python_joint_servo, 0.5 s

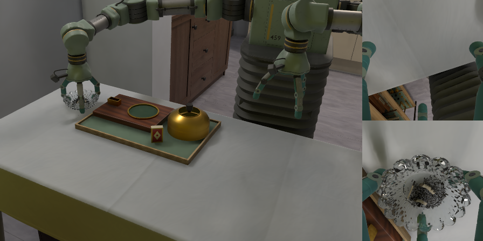R joints 75 74 -84 61 -119 97 -77, 426 -659 776, 0 0 -100, -84 -55 0, 103, tips 0 -63 147, 51 29 146, -50 28 146. L joints 103 19 -92 103 -113 109 -41, 452 33 931, 0 0 -100, 0 -100 0, 142, tips 0 82 147, 71 -41 147, -71 -41 147. Torso joints 265. Base. Camera 1477 53 1408, -83 -26 -49, -32 95 4
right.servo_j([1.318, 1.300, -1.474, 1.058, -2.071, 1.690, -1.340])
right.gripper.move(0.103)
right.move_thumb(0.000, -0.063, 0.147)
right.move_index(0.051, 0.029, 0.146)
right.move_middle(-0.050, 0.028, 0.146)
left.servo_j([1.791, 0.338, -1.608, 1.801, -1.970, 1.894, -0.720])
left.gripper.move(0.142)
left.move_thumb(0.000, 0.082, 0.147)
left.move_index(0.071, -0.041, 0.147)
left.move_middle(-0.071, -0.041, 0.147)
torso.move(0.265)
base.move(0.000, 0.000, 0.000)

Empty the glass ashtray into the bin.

right.servo_j([1.487, 1.323, -1.485, 1.113, -2.201, 1.893, -1.389])
right.gripper.move(0.085)
right.move_thumb(0.000, -0.042, 0.147)
right.move_index(0.025, 0.015, 0.145)
right.move_middle(-0.023, 0.012, 0.144)
